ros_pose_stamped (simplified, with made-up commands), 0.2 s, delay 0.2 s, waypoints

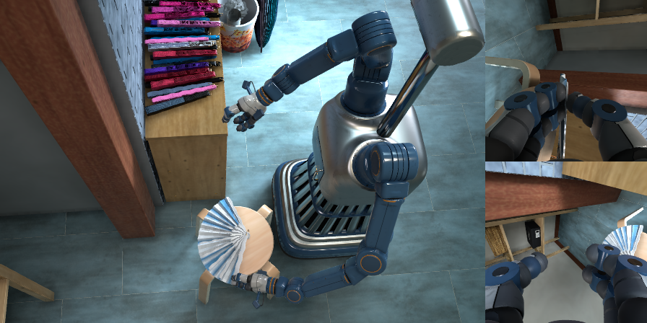R 484 -33 949, 73 26 -64, -64 -9 -76, 42, tips 0 -33 116, 15 32 117, -15 31 117. L 493 392 517, 91 -29 -28, 27 -8 96, 0, tips 0 11 114, 15 -9 115, -15 -11 117. Camera 578 726 2392, -7 -39 -92, -100 8 4
right_pose: {position: {x: 0.4842, y: -0.0332, z: 0.9489}, orientation: {x: -0.704, y: 0.568, z: -0.222, w: 0.364}}
right_gripper: {position: 0.0417}
right_thumb: {thumb_x: 0.0000, thumb_y: -0.0330, thumb_z: 0.1159}
right_index: {index_x: 0.0154, index_y: 0.0316, index_z: 0.1171}
right_middle: {middle_x: -0.0153, middle_y: 0.0311, middle_z: 0.1173}
left_pose: {position: {x: 0.4932, y: 0.3918, z: 0.5165}, orientation: {x: 0.644, y: 0.474, z: 0.351, w: 0.488}}
left_gripper: {position: 0.0000}
left_thumb: {thumb_x: 0.0000, thumb_y: 0.0110, thumb_z: 0.1145}
left_index: {index_x: 0.0153, index_y: -0.0085, index_z: 0.1149}
left_middle: {middle_x: -0.0151, middle_y: -0.0109, middle_z: 0.1165}

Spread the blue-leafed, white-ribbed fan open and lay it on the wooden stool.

right_pose: {position: {x: 0.4842, y: -0.0333, z: 0.9229}, orientation: {x: -0.702, y: 0.567, z: -0.223, w: 0.368}}
right_thumb: {thumb_x: 0.0000, thumb_y: -0.0327, thumb_z: 0.1158}
right_index: {index_x: 0.0154, index_y: 0.0320, index_z: 0.1163}
right_middle: {middle_x: -0.0153, middle_y: 0.0315, middle_z: 0.1169}
left_pose: {position: {x: 0.4933, y: 0.3917, z: 0.4905}, orientation: {x: 0.643, y: 0.474, z: 0.351, w: 0.488}}
left_thumb: {thumb_x: 0.0000, thumb_y: 0.0042, thumb_z: 0.1103}
left_index: {index_x: 0.0154, index_y: -0.0048, index_z: 0.1126}
left_middle: {middle_x: -0.0159, middle_y: -0.0051, middle_z: 0.1132}
